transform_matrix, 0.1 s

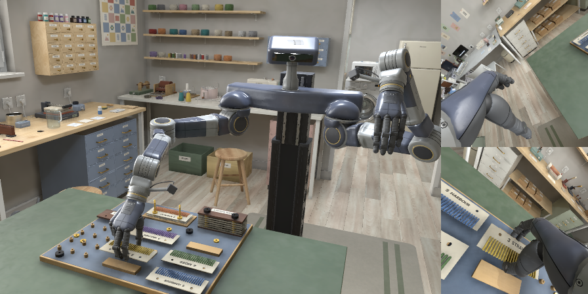R 704 -294 884, 1 0 -100, 100 -1 1, 54, tips 15 12 125, 24 81 126, 6 81 125, -10 42 58, -22 41 53. L 444 323 1211, 0 0 -100, -100 0 0, 96, tips 15 12 123, 21 -106 124, 4 -106 125, -13 -107 122, -28 -104 102. Base. Camera 1509 271 1482, -90 -34 -29, -36 93 3
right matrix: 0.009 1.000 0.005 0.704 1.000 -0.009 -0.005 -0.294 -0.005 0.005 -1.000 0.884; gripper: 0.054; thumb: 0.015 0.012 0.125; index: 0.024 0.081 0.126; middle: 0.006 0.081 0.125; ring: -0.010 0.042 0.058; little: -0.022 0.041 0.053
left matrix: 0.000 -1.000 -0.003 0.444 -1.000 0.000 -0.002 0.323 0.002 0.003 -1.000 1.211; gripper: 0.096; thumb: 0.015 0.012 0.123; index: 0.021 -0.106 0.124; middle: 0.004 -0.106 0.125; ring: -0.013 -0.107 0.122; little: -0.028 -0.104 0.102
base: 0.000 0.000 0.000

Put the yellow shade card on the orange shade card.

right matrix: 0.009 1.000 0.001 0.651 1.000 -0.009 -0.003 -0.299 -0.003 0.001 -1.000 0.895; gripper: 0.040; thumb: 0.015 0.019 0.124; index: 0.024 0.078 0.125; middle: 0.006 0.078 0.125; little: -0.021 0.040 0.053
left matrix: 0.000 -1.000 -0.003 0.443 -1.000 0.000 -0.002 0.323 0.002 0.003 -1.000 1.212
